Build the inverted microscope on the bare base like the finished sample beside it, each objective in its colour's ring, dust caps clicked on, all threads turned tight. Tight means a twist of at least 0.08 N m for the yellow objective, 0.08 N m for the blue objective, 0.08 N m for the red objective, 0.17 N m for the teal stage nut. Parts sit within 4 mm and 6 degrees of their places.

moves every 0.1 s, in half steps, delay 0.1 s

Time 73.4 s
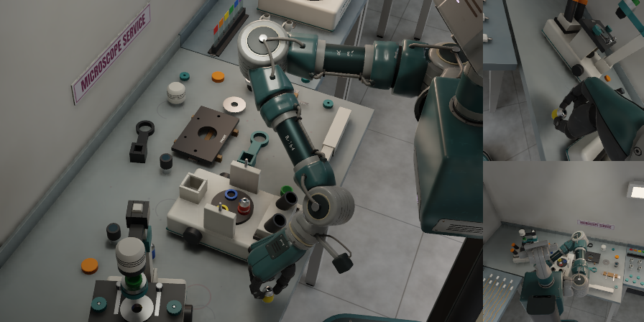C548 R526783426500600500406500465007t516531624i516562624m507544563r490541557l478541552e523709508

R488404536504512501500r500502499e512426539
R482402554506518503500e520428552
R478412570506522503500e527438567
R473426584504528501500e535448577
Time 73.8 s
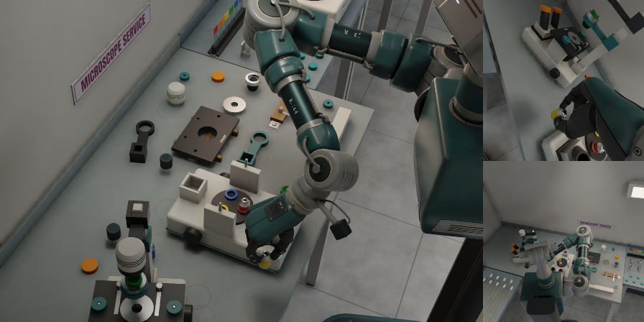C548 R524764434499600503403499475007t516531624i516562624m507545563r490543556l478542551e526696516

R469440591503534503500e539460581
R466456592501538501500e540476577
R464472587500540500500e539488570
R464490579499540499500
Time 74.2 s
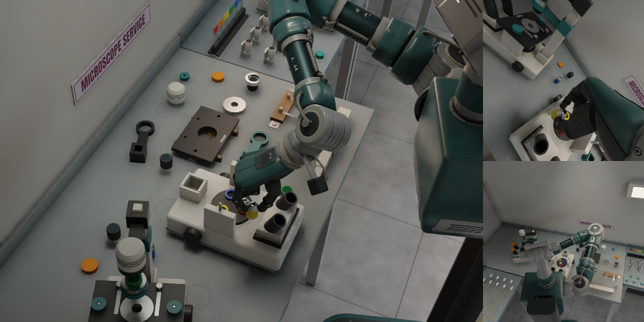C548 R517753453499600503400499498007t516531624i516562624m507545563r490543556l478542551e533687531

R465506569497540500500
R462526555499540499500
R462542541499538499500
R464554524499532499500
